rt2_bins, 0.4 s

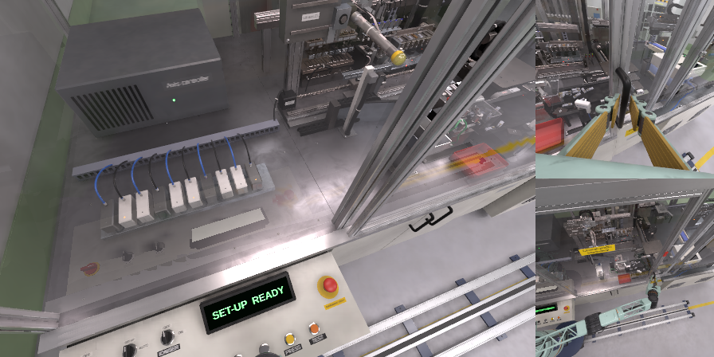R 1265 372 301, 44 73 -53, 86 -52 0, 25. Base. Camera 5 276 760, 19 52 -83, 94 -35 0

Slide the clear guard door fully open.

0 127 128 128 127 128 128 240 128 128 128
